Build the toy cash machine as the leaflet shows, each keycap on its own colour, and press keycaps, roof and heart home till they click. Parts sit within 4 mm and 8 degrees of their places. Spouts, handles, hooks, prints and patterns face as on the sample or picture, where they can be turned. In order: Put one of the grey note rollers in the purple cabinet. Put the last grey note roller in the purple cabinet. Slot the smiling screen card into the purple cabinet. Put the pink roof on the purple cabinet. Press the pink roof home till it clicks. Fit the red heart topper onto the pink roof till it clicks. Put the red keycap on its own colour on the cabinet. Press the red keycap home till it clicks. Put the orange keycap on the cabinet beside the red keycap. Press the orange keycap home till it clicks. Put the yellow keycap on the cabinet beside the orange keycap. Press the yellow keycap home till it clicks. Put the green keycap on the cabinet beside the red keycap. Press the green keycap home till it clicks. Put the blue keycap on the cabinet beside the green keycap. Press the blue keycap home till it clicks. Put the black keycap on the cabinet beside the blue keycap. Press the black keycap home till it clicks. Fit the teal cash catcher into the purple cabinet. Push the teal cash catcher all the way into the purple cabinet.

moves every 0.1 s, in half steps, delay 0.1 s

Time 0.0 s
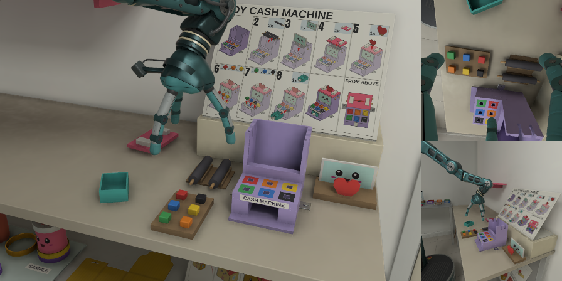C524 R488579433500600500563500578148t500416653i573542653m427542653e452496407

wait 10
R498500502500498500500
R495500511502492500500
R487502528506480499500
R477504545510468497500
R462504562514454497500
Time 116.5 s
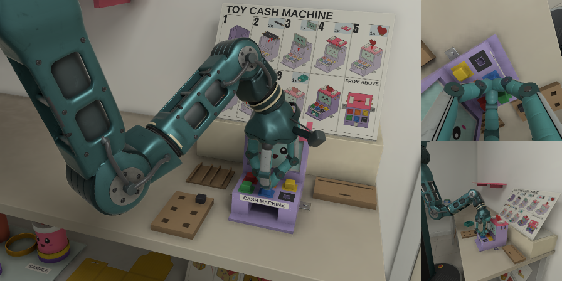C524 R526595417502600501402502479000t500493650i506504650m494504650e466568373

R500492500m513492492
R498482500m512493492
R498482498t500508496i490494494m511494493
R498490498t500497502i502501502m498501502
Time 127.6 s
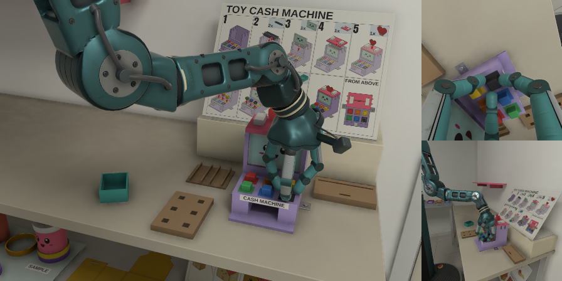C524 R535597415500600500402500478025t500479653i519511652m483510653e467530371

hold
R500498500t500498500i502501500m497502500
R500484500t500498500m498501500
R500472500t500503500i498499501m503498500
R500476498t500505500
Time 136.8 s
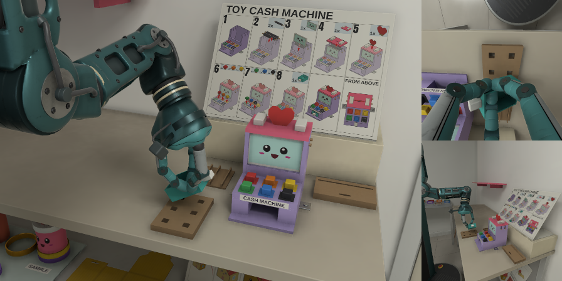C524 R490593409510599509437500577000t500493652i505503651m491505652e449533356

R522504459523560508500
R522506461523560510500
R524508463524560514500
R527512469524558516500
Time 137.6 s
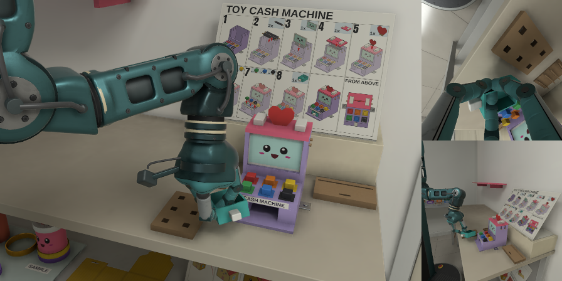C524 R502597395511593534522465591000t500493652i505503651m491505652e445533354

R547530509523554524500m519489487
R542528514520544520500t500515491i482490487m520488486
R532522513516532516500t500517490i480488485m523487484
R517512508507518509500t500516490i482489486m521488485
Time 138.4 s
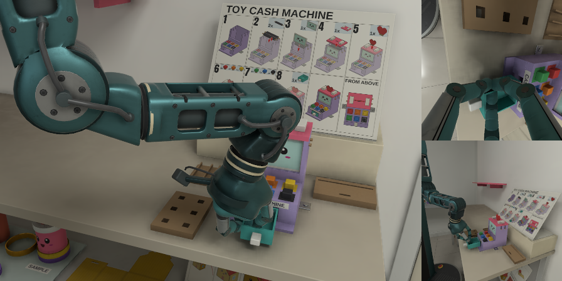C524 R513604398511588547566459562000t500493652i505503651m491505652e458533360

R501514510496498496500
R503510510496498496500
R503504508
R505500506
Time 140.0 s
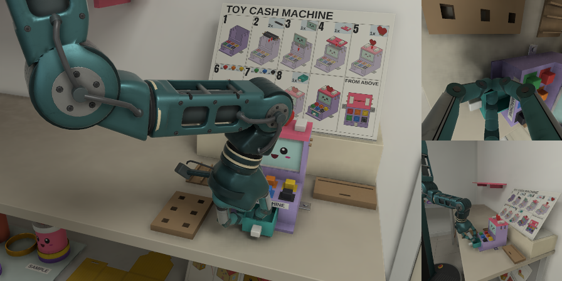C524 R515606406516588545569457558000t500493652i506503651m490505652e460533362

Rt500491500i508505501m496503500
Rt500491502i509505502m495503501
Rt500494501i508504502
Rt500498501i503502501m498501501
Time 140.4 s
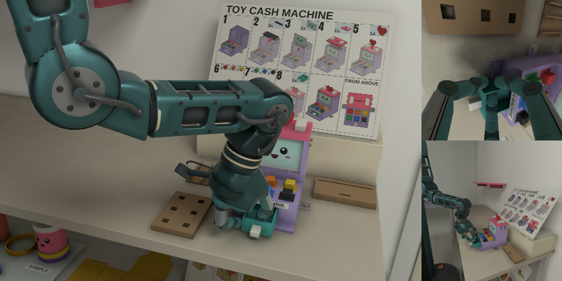C524 R514607406516588545569457558013t500485652i512507652m487507652e460533362

Rt500501500i500500501
R502488500t500501500i499499500m501500500
R500466498
R503460486498496500500t500505500i495497500m505497500
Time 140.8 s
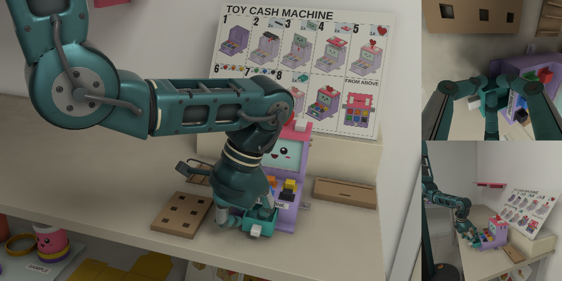C524 R515605406516588545569457558017t500484653i515508653m485508653e460533362

R509476467494492499500i495497500
R515494450492486497500t500505500i495497500m505497500
R520504438488482497500t500506500i494497499m506497499
R520520442488484497500i494497499m506497499
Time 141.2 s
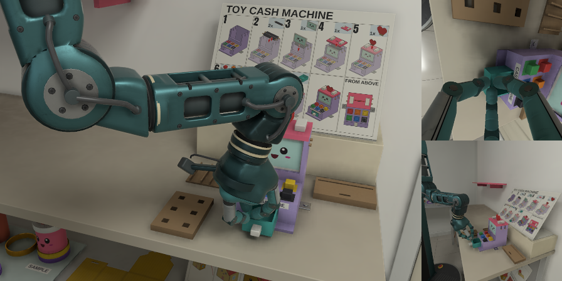C524 R517600398514589543563459565006t500489653i510506653m490506653e459533361

R512544459492490499500t500506500i495497500m505497500
R507548489t500504498i495497497m505497497
R510528523498498498500t500506497i493496496m507496496
R515510545t500506497i493496496m507496496
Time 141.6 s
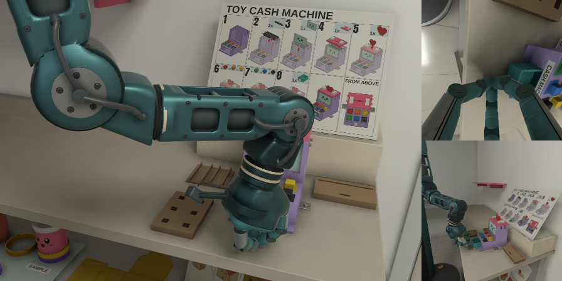C524 R519607391512591539559462571000t500492654i507504654m493504654e462532361

R515502549
R515500543
R512500533
R506500521
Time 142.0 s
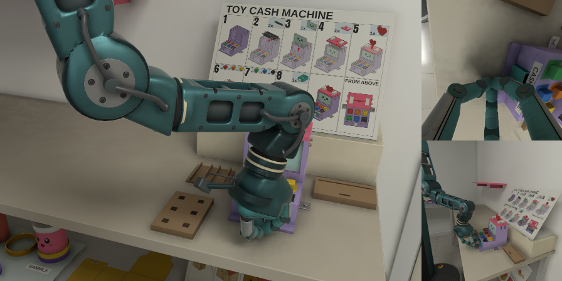C524 R523609402513591539558462572000t500493653i507504653m493504653e468531365

R501498510
hold
Rt500505497
hold
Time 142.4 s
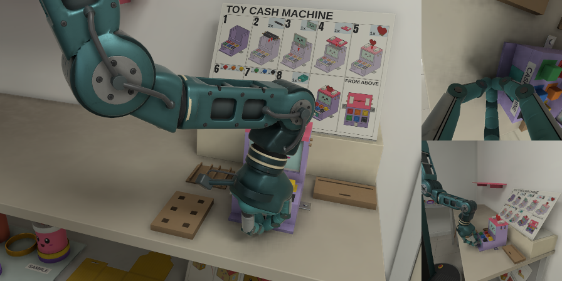C524 R523609403512591539558462572000t500492653i506504653m493504653e469530366

R499496494i495497497
R494490477502500500500
R490472465514500497500t500502498i497498497m504498497
R488444463533500490500t500492499i506503499m495503499
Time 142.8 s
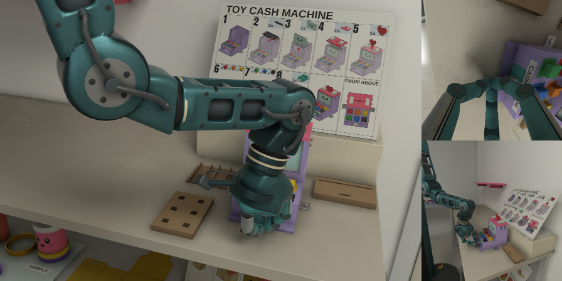C524 R522607400512591540558461571000t500492653i507504653m493504653e468531365

R488424465547500485500t500482500i515509500m485509500
R489416469552500482500t500480500i518510500m482510500
R492424477549500485500
R494440485539500488500
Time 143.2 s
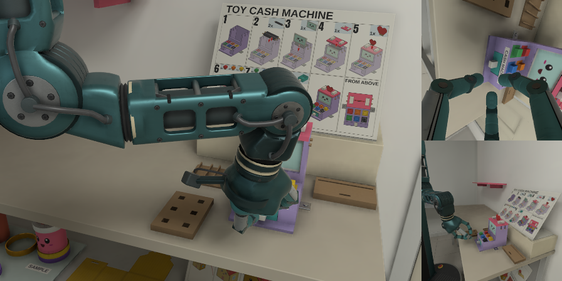C524 R520591394521571567553434553032t500474653i520512652m480512653e454533357

R499464490525500491500
R502484496t500501500i501500500m499500500
Rt500501500
hold
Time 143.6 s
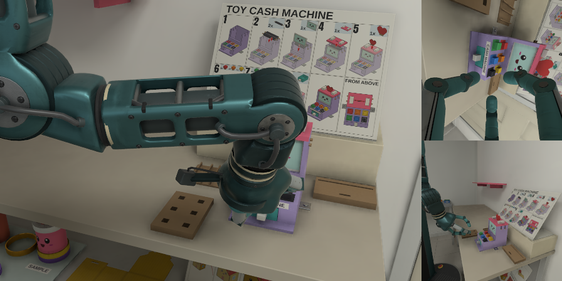C524 R520584393524559577549424543041t500471652i525514652m475514653e449533356

hold
hold
hold
hold
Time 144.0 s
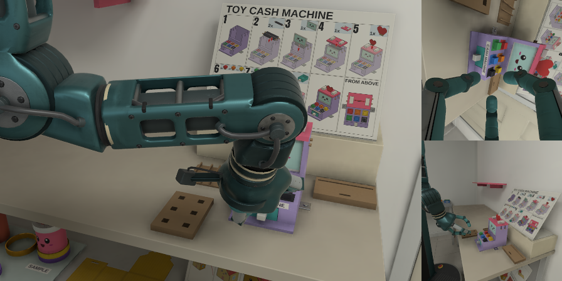C524 R520584393524559577549424543041t500472652i525514652m475514653e449533356

hold
hold
hold
hold
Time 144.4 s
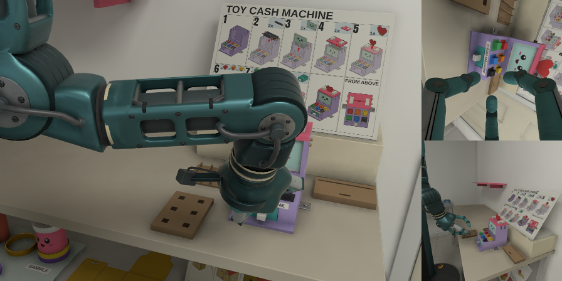C524 R520584393524559577549424543041t500472652i525514652m475514653e449533356

done
